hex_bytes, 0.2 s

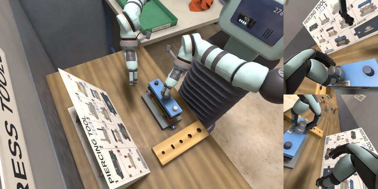R 9 555 435, 0 100 0, 9 0 -100, 65, tips 13 0 104, 20 78 105, 5 79 105. L 153 582 387, 0 100 0, 46 0 89, 23, tips 13 -21 105, 20 -58 106, 6 -57 106. Base. Camera 741, 7 85 53, 100 -9 0

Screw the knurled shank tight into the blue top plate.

8038067FF8008008003228008008008008008008008008007F48048087E6805A23ED88017D78008008438078017D6802800800800
